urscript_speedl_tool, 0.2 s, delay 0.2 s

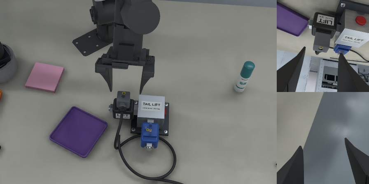R -390 618 86, 38 92 -6, 47 -25 -85, 75. L -10 635 442, -5 81 -59, 100 1 -8, 60. Camera 739, 2 83 56, 100 -3 0

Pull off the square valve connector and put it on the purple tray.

speedl(in_tool([0.000, 0.000, 0.000, 0.00, 0.00, 0.00]), a=5) # right
rq_move(0) # right
speedl(in_tool([0.032, -0.003, 0.067, 0.00, 0.02, 0.04]), a=5) # left
rq_move(51) # left
